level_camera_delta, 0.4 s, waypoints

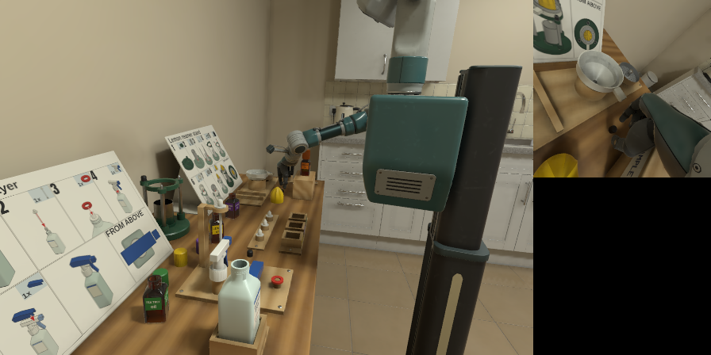R 79 379 1253, 0 100 0, -27 0 96, 16, tips 15 25 124, 15 69 126, 7 43 74, -10 40 66, -21 39 59. Base. Camera 420, 1 27 96, 100 -3 0

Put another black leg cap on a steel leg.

R499530502500500500501t500500500i500500500m500500500r500500499l500500500 B500500500
